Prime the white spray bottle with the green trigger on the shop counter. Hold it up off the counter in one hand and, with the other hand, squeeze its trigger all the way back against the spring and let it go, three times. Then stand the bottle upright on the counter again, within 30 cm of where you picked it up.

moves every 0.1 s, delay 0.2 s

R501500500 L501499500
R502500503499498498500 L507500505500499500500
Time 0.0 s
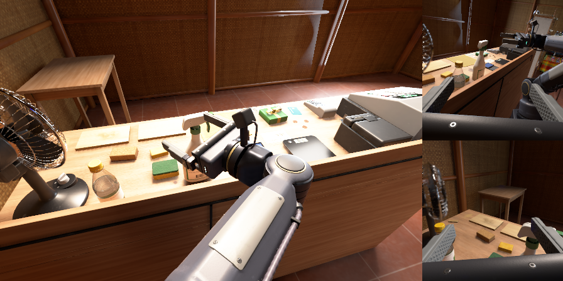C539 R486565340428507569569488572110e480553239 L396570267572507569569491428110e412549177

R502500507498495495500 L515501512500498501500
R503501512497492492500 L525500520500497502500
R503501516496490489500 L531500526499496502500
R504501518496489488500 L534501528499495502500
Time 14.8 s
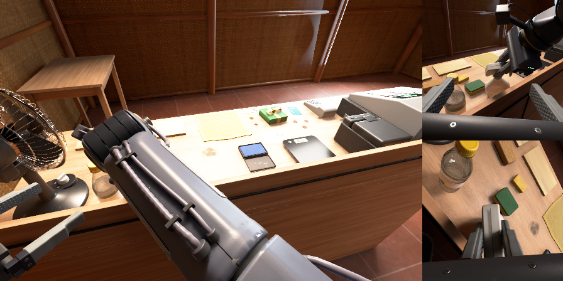C539 R459589337477582552530455584024e525544248 L439574304545518587589500454110e428541179

R517477521492501507500 L533501530500498500500
R517473522493501507500 L533501531
R518472522492501508500 L532501532501498500500
R518474522492501508500 L530501532
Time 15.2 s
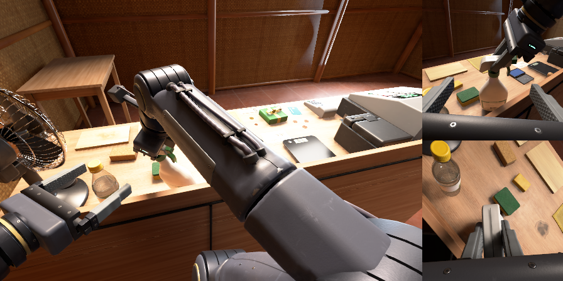C539 R466581346467586538535474590024e529541260 L453575317543518588590500456110e420542191

R518477522492501507500 L530501532500498500500
R517481521493501507500 L529502532
R517485519493501508500 L529502532500498501500
R513491514495501506500 L523500526
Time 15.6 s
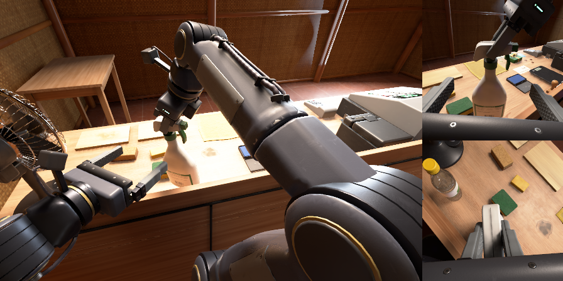C539 R474571357455586524538494592024e530539271 L468577334541518589591500459110e418544208

R509494508497500503500 L516500520
R503496502500500501500 L506499510
R501497499
hold
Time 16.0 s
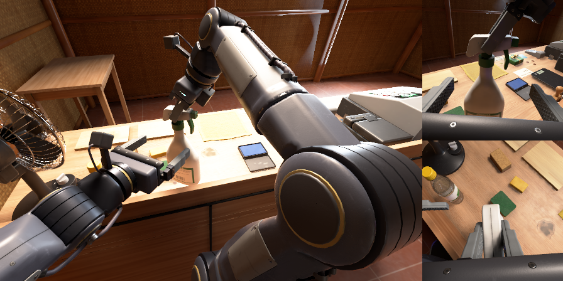C539 R477570360452585520539500592024e529538276 L474577341539519590592500460110e427542217

hold
R501498499500500501500
hold
L500499497
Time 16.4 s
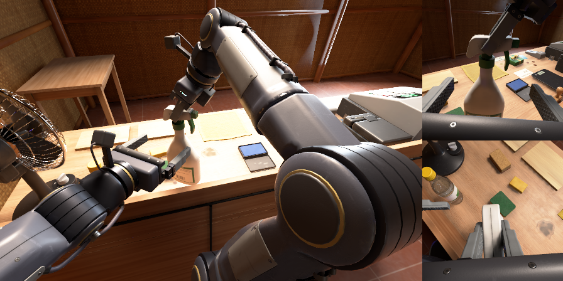C539 R477570361452585521539500592024e529538276 L473577341539518590592500460110e427542217

hold
L500499497
hold
hold
